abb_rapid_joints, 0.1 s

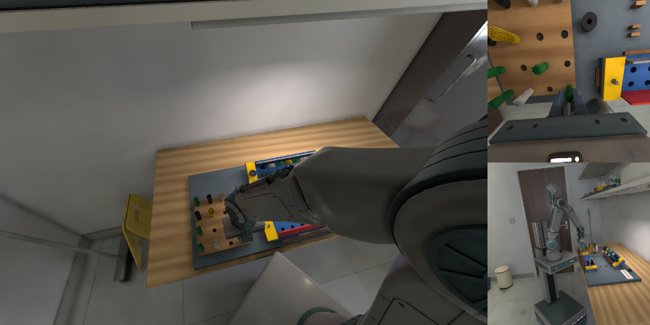R joints -59 13 21 137 -9 32 33, 130 323 76, 0 0 -100, 81 -59 0, 17. Torso joints 484. Base. Head 40 50. Camera -18 200 671, 49 41 -77, 64 -77 0
MoveAbsJ [-58.9,12.8,20.6,136.6,-8.9,31.8,32.9], vmax, fine, tool0;
g_MoveTo 16.6;
Set_torso [484.5];
Set_base [0.0,0.0,0.0];
Set_head [40.0,50.2];

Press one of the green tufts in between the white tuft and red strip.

MoveAbsJ [-58.8,12.5,20.7,136.5,-8.7,32.1,32.7], vmax, fine, tool0;
g_MoveTo 0.2;
